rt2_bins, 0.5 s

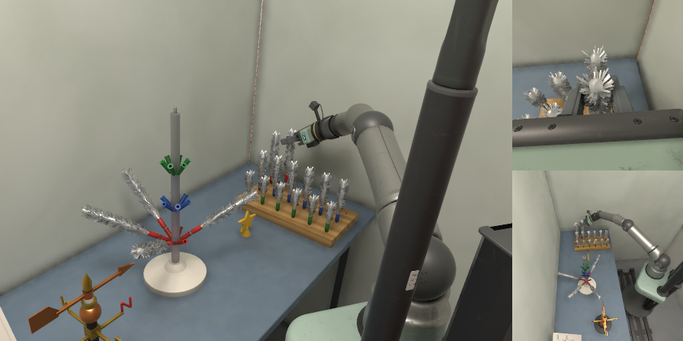R 870 -108 194, 70 51 -50, 59 -81 0, 31. Base. Camera -441 520 787, 83 -33 -45, -33 -94 8

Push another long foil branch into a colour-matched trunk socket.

0 73 131 199 76 126 162 194 128 128 128
